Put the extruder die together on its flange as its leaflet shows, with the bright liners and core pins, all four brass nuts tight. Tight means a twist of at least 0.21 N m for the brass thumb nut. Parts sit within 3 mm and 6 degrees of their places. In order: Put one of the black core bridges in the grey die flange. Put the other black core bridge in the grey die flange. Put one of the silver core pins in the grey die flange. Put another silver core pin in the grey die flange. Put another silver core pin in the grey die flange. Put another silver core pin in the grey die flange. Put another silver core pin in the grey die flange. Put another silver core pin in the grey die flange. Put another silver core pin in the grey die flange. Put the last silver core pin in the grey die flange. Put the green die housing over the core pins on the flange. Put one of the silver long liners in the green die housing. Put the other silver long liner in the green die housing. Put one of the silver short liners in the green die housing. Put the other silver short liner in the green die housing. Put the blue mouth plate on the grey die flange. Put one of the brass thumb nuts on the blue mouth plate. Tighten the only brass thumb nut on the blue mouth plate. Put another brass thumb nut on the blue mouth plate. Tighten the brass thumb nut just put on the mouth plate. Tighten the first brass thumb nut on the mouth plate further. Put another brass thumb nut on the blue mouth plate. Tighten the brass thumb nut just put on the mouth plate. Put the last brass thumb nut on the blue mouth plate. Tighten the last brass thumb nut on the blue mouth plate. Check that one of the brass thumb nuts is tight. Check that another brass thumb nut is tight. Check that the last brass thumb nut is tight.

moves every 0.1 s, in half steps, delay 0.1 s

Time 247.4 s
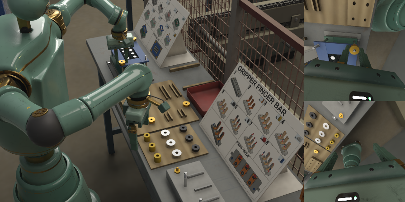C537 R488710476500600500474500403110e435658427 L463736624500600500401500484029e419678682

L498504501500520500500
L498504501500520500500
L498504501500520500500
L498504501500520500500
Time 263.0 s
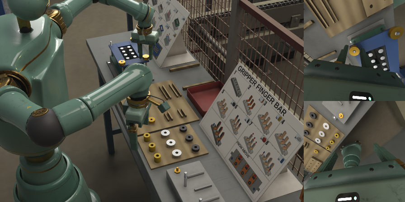C537 R488710476500600500474500403110e434658427 L490737633500600500403500524037e432675677

L498498501498384501500
L500498500498386501500
L499500498499384503500
L499498498499384503500
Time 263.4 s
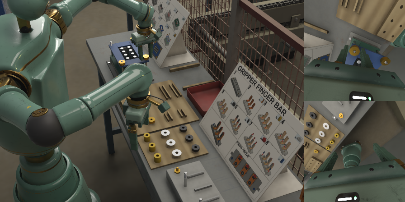C537 R488710476500600500474500403110e434658427 L490737633500600500418500442037e432674677

L498498501500384500500e502488499
L498500501500386500500
L500498500498386501500
L500500500498384501500
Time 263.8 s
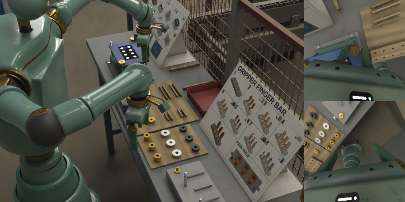C537 R488710476500600500474500403110e434658427 L490737633500600500489500401037e432672676

L500498500498384501500
Re501500502 L497500499498386501500e501486497
L497500499498392501500
L498498501500430500500
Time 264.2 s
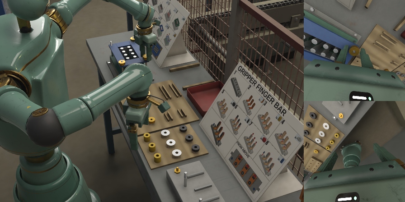C537 R488710476500600500474500403110e434658427 L490737633500600500567500426037e432670676

hold
L500498500500496500500
hold
L500500500500508500483
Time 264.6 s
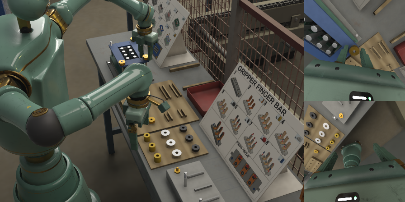C537 R488710476500600500474500403110e434658427 L490737633500600500581500442037e432669676

L498500501500548500500
L500500500502590499500
L500500500502612499500
L500500500502616499500
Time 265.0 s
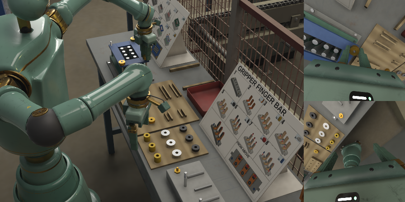C537 R488710476500600500474500403110e434658427 L490737633500600500549500413027e432670676

L500500500502616499504
L500500500501616497500
L500500500501616497500e500504500
L500500500502616499500
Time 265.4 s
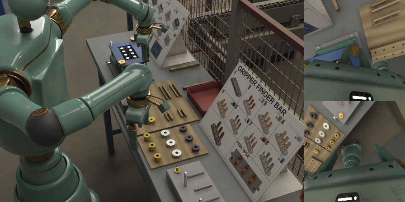C537 R488710476500600500474500403110e434658427 L490737633500600500477500403027e432672676

L500500500502616499500
L500500500501616497500
L500500500501616497500
L500500500501614497500
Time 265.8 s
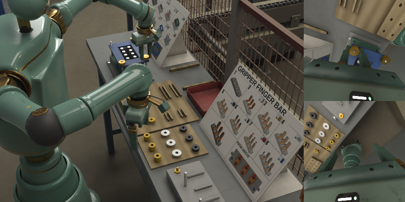C537 R488710476500600500474500403110e434658427 L490737633499600500407499463027e432674676

L500500500501614497500e500502500
L500500500501616497500
L500500500501616497500
L500500500501616497500
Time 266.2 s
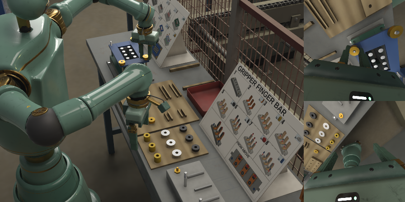C537 R488710476500600500474500403110e434658427 L490737633499600500411499545027e432675676

L500500500501616497500
L500500500499616498500
L500500500499614498500e500500500
L500500500499614498500
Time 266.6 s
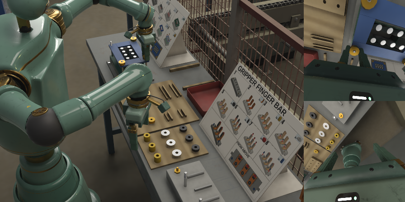C537 R488710476500600500474500403110e434658427 L490737633499600500475499597027e432677677

L500500500499614498500
L500500500499600498514
L500500500499522498510
L500500500499436498500
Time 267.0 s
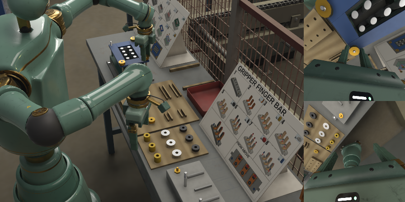C537 R488710476500600500474500403110e434658427 L490737633499600500546500589040e432677677

L500498500500394500500
L500498500498384501500
L500498500498384501500e500488500
L498500501498384501500
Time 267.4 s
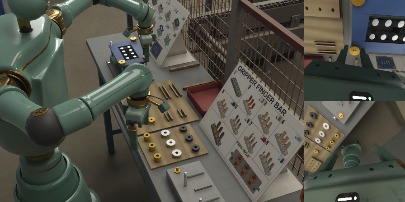C537 R488710476500600500474500403110e434658427 L490737633500600500473500596037e432677677

L497498499500384500500
L497500499500384500500
L500498500498384501500
L500500500498384501500
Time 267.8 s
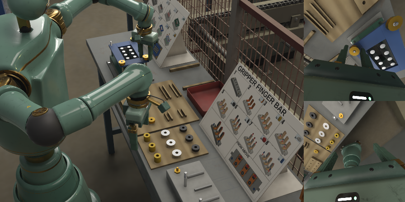C537 R488710476500600500474500403110e434658427 L490737633501600500410500543037e432675677

L498500501499386503500e504488499
L499500498499384503500
L500498500500384500500
L498498501500386500500
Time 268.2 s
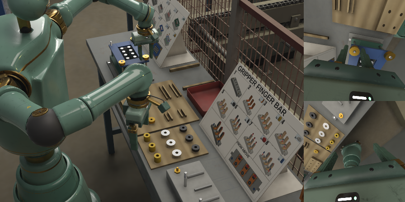C537 R488710476500600500474500403110e434658427 L490737633500600500405500470037e432674676

L498498501498386501500
L500500500498384501500
L499500498498384501500e504488499
L497500499498384501500
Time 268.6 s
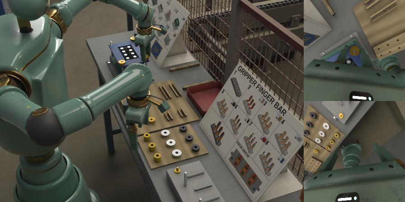C537 R488710476500600500474500403110e434658427 L490737633500600500469500405037e432673676

L498498501498386501500
L498500501498384501500
L500498500498384501500
Re500502500 L500498500500392500500e503486497
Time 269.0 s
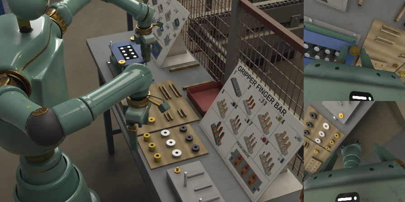C537 R488710476500600500474500403110e434658427 L490737633500600500542500409037e432671676

L500498500501430502500
hold
hold
L498500501
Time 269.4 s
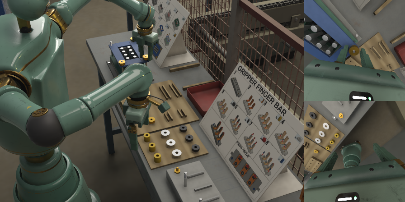C537 R488710476500600500474500403110e434658427 L490737633500600500581501442037e433669676

hold
hold
L500500500499546498483
L500500500499594498500
L497498499500614500500
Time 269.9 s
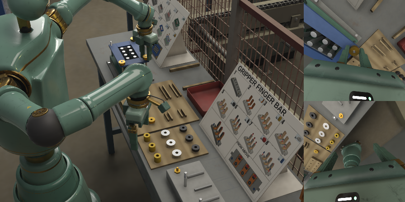C537 R488710476500600500474500403110e434658427 L490737633500600500566500425029e432670676

L499498498502614499500
L499498498502616499500
L498498501502616499500
L498498501502616499500e497502503
